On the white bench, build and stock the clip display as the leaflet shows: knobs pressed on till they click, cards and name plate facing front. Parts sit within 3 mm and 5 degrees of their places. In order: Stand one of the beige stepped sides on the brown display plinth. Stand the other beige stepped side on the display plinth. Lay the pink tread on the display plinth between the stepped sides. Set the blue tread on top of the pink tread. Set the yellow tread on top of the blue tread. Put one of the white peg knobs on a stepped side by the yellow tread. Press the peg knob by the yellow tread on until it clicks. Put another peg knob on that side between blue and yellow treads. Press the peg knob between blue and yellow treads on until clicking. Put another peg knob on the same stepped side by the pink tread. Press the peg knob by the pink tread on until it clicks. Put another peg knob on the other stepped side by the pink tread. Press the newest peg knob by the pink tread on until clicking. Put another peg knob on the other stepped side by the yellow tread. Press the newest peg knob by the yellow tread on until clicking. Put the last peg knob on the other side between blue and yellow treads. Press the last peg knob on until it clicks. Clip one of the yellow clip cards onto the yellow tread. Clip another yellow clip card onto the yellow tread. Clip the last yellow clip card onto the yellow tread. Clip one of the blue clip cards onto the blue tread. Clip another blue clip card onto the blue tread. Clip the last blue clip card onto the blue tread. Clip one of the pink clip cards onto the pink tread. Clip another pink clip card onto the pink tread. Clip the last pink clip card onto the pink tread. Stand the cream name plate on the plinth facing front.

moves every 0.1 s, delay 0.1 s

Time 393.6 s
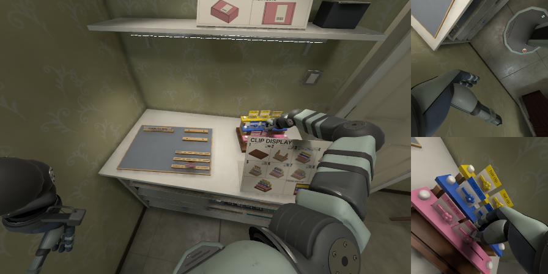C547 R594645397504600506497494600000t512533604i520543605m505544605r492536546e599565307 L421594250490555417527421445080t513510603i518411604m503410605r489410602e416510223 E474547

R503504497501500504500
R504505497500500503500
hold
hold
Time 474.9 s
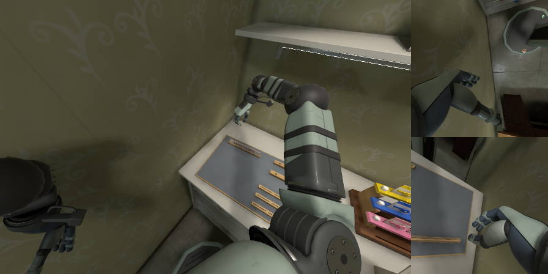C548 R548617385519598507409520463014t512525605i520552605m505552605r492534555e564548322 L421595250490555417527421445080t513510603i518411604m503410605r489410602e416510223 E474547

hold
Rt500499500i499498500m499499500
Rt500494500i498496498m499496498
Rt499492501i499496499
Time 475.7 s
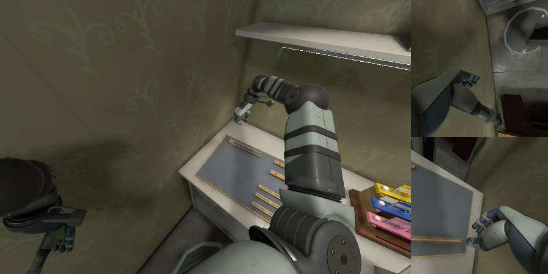C548 R548617385519598507409520463019t511516605i518547603m504547602r492534555e564548322 L421595250490555417527421445080t513510603i518411604m503410605r489410602e416510223 E474547

Rt499492500i500498500m500497499
Rt499493499i500498499m500497499
Ri500497499m500497499
Rm500497499
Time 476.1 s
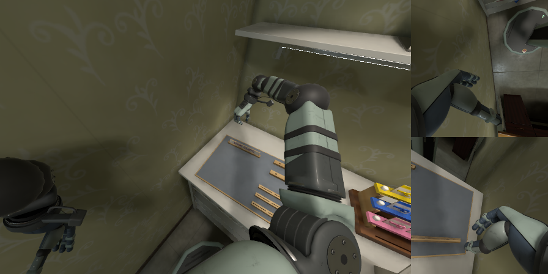C548 R548617385519598507409520463024t510507605i518544602m504543601r492534555e564548322 L421595250490555417527421445080t513510603i518411604m503410605r489410602e416510223 E474547

Rt500499500i499498500m500497499
Ri499498499m500497499
Ri499497499
Ri500497499
R499499498
R498499497i500498499
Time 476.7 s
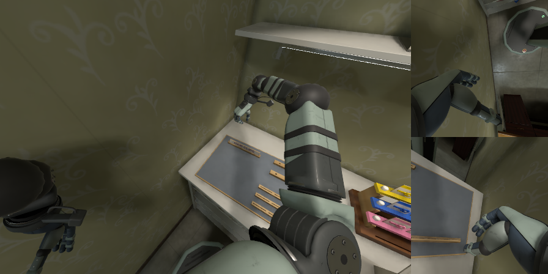C548 R548617385519598507409520463021t510505604i517540601m504539600r492534555e564548323 L421595250490555417527421445080t513510603i518411604m503410605r489410602e416510223 E474547

hold
hold
hold
R503508498501496499500
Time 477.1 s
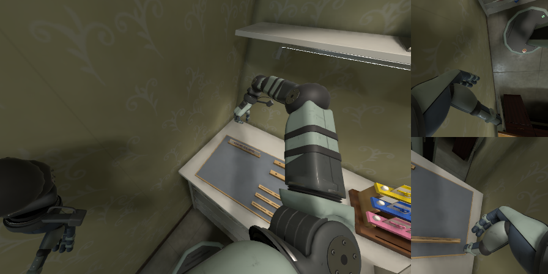C547 R547617385519598507409520463021t510505605i517538600m504539600r492534555e564547322 L421595250490555417527421445080t513510603i518411604m503410605r489410602e416510223 E474547

R507519497501491498500
R510529496502487498500
R513535496503484498500
R514537495503482497500
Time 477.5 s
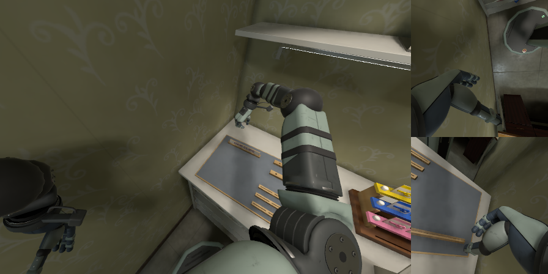C548 R552629384520597514418524448021t510505605i517538600m504539600r492534555e562553325 L421595250490555417527421445080t513510603i518411604m503410605r489410602e416510223 E474547

R513537495503482497500
R512536495503483497500
R513537495502483497500
R512535496502484497500
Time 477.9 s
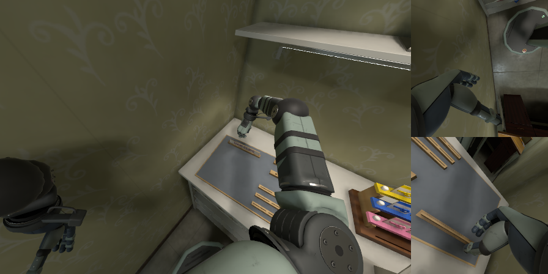C547 R558646383519596522436529429021t510505605i517538600m504539600r492534555e560563328 L421595250490555417527421445080t513510603i518411604m503410605r489410602e416510223 E474547

R510532496502487498500
R505526497502492499500
R502519498
R500509498
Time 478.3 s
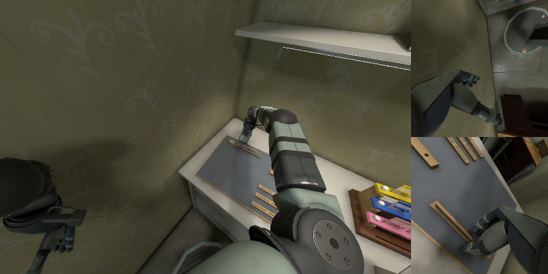C548 R561658383518595527446532422021t510505605i517538600m504539600r492534555e559572329 L421595250490555417527421445080t513510603i518411604m503410605r489410602e416510223 E474547

hold
R499498498
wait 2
R499506497
R498513496499500500500
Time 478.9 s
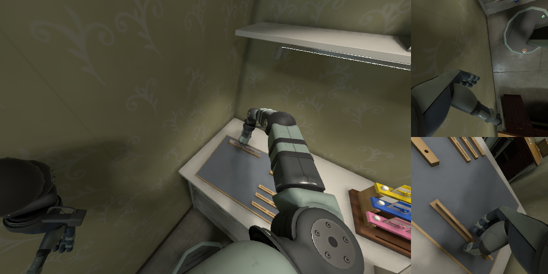C547 R561659383518595527446532422021t510505605i517538600m504539600r492534555e559574329 L421595250490555417527421445080t513510603i518411604m503410605r489410602e416510223 E474547

R499515497
R500513498
R500510498
R500508498
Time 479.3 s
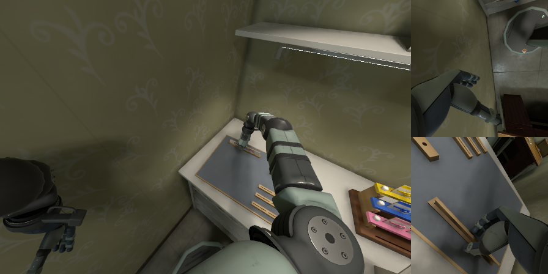C548 R560666383518595526446531422021t510505605i517538600m504539600r492534555e559581328 L421595250490555417527421445080t513510603i518411604m503410605r489410602e416510223 E474547

R500504499
R500501498
hold
hold
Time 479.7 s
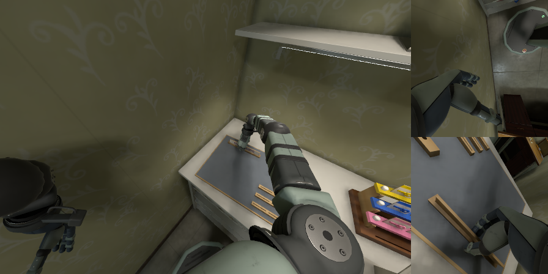C548 R561668383518595526446532422021t510505605i517538600m504539600r492534555e559583328 L421595250490555417527421445080t513510603i518411604m503410605r489410602e416510223 E474547

hold
R499498499
R500498500
hold
hold
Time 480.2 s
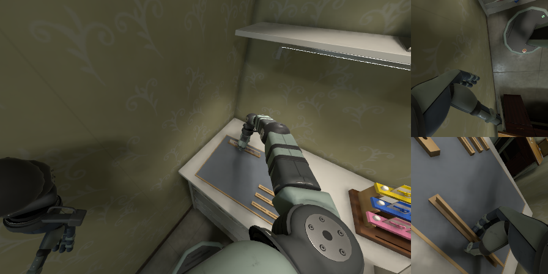C548 R561668383518595526446532422021t510505605i517538600m504539600r492534555e559584328 L421595250490555417527421445080t513510603i518411604m503410605r489410602e416510223 E474547

hold
Rt501505500i500498499
Rt501511501m500498498
Rt500507501
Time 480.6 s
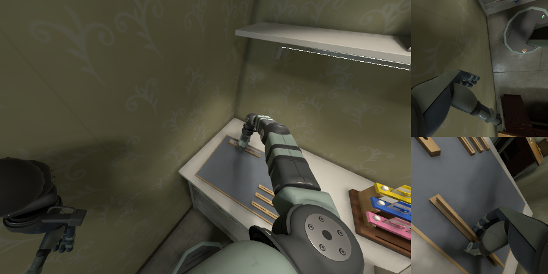C548 R561668383518595526446532422018t510507605i517537600m504539599r492534555e559584328 L421595250490555417527421445080t513510603i518411604m503410605r489410602e416510223 E474547

Rt500506501
Rt500507500
Rt501508501
Rt501508500
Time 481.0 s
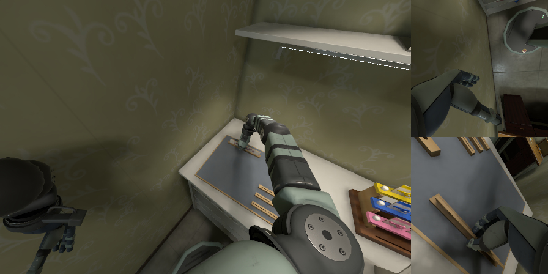C548 R561668383518595526446532422008t510517606i517536599m504537598r492534555e559584328 L421595250490555417527421445080t513510603i518411604m503410605r489410602e416510223 E474547

Rt501508500
Rt502511499
Rt502511498i500500499
Rt502513497
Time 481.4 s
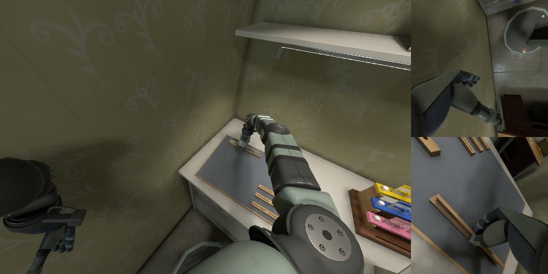C547 R561668383518595526446532422001t511524606i517537600m504538598r492534555e559584328 L421595250490555417527421445080t513510603i518411604m503410605r489410602e416510223 E474547

Rt502513497m500498499
Rt502513497i500496498m501497498
Rt502513497m501495497
Rt501514496
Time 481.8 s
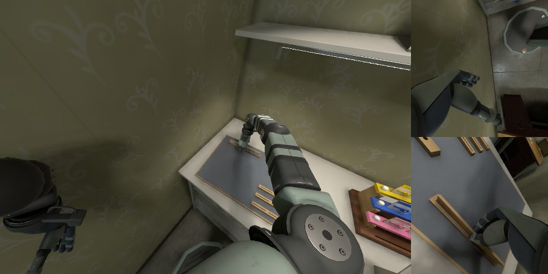C547 R561668383518595526446532422000t512526606i518539600m504539598r492534555e559584328 L421595250490555417527421445080t513510603i518411604m503410605r489410602e416510223 E474547

R500498498
R500492497
R500484498
R499479498
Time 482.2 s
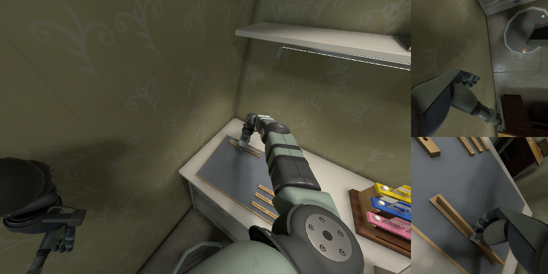C548 R561666383518595526446532422000t512527606i518539600m505539599r492534555e559580328 L421595250490555417527421445080t513510603i518411604m503410605r489410602e416510223 E474547

R499478498
R499481498
R500486498
R500492498
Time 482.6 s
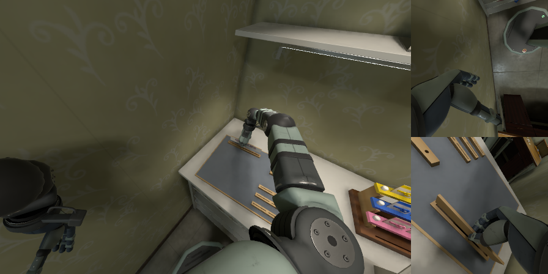C547 R561658383518595526446532422000t512527606i518539600m505539599r492534555e560573329 L421595250490555417527421445080t513510603i518411604m503410605r489410602e416510223 E474547

hold
hold
hold
R503486496500499500500
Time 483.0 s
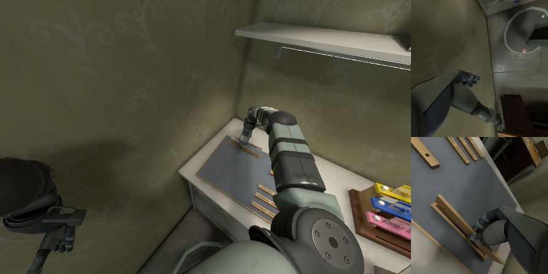C548 R561657383518595526446532422000t512527606i518539600m505539599r492534555e559572328 L421595250490555417527421445080t513510603i518411604m503410605r489410602e416510223 E474547

R506472493500497500500
R508460491500495501500
R510452489500495501500
R511450488499495500500
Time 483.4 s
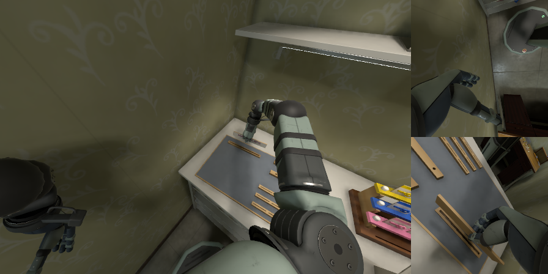C548 R565641380515595527451531419000t512527606i518539600m505539599r492534555e561557326 L421595250490555417527421445080t513510603i518411604m503410605r489410602e416510223 E474547

R511450489499495500500
R511453490499495500500
R510459491499496500500e504474488
R507468493500497500500e503481490
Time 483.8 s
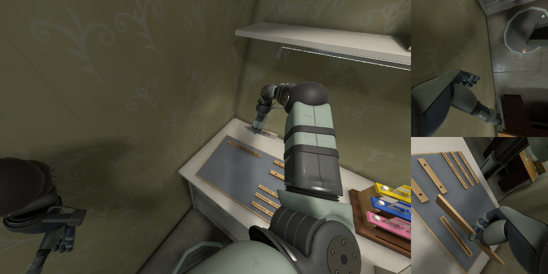C548 R570621377513595527457530415000t512527606i518539600m505539599r492534555e562543321 L421595250490555417527421445080t513510603i518411604m503410605r489410602e416510223 E474547

R504478494500497500500e502490494
R502489496
hold
R499499499
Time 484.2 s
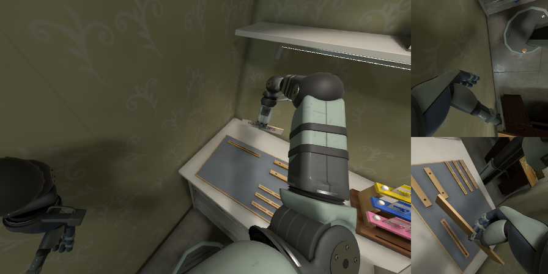C547 R571615375512595528459530414000t512527606i518539600m505539599r492534555e563540319 L421594250490555417527421445080t513510603i518411604m503410605r489410602e416510223 E474547

hold
B500500499
B496497492
B488491480
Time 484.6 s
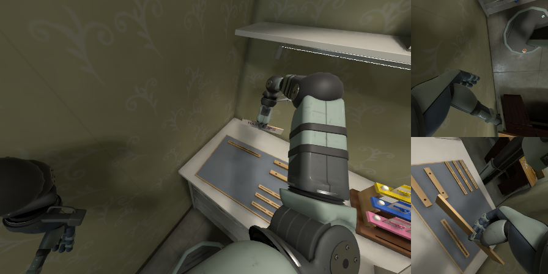C548 R571615375512595527459530414000t512527606i518539600m505539599r492534555e564540319 L422595250490555417527421445080t513510603i518411604m503410605r489410602e417510223 E474547

B480484466
B472479453
B466476442
B461473434
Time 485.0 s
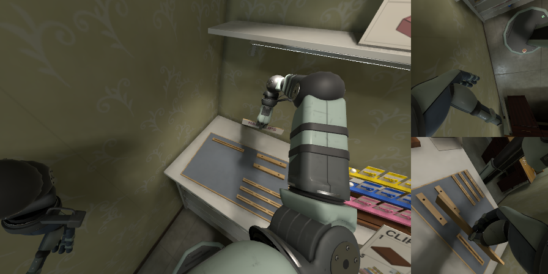C548 R572615375512595527459530414000t512527606i518539600m505539599r492534555e564539318 L422594249490555417527421445080t513510603i518411604m503410605r489410602e417510221 E474547

B459471430
B459471430
B460472431
R497498498500500500500 B462474436
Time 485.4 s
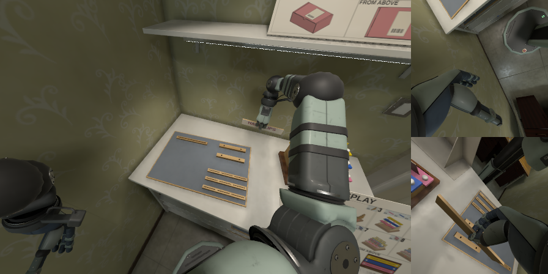C548 R571615375512595527459530414000t512527606i518539600m505539599r492534555e562539318 L421594250490555417527421445080t513510603i518411604m503410605r489410602e416510222 E474547

B468477446
B474481455
R496499499 B482487467
B490493483
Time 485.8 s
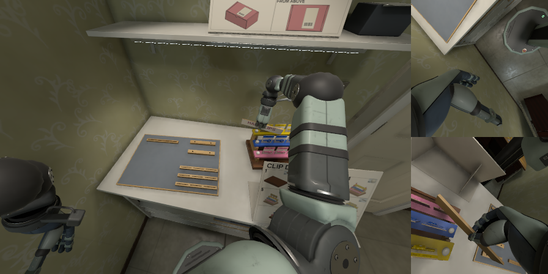C547 R570615376511596527459530414000t512527606i518539600m505539599r492534555e561540320 L420594250490555417527421445080t513510603i518411604m503410605r489410602e413510224 E474547

hold
hold
hold
hold
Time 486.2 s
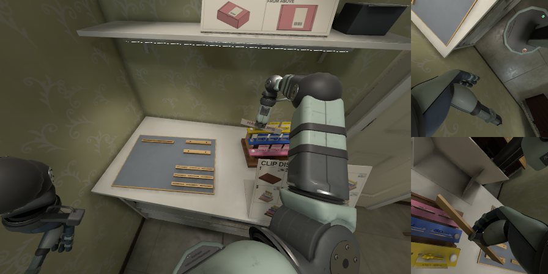C548 R571615376512595527459530414000t512527606i518539600m505539599r492534555e564540319 L421595250490555417527421445080t513510603i518411604m503410605r489410602e417510223 E474547

hold
hold
hold
hold
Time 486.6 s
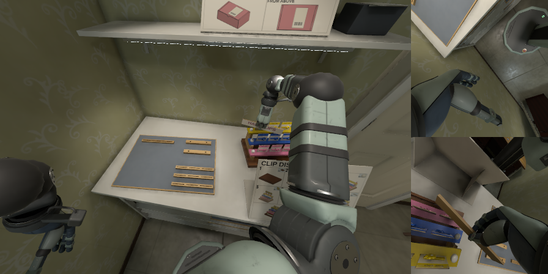C547 R571615375512595527459530414000t512527606i518539600m505539599r492534555e563540319 L421594250490555417527421445080t513510603i518411604m503410605r489410602e415510223 E474547

hold
hold
R511495489500495500500
R524493480499490501500
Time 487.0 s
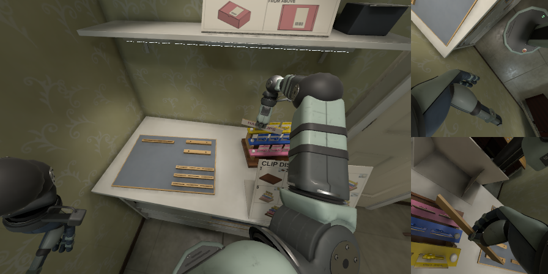C548 R573614374511596527461530413000t512527606i518539600m505539599r492534555e564539318 L421595250490555417527421445080t513510603i518411604m503410605r489410602e416510223 E474547

R534496472499486501500
R540503468498483501500
R538514469498483501500
R534527472498485500500e494517512
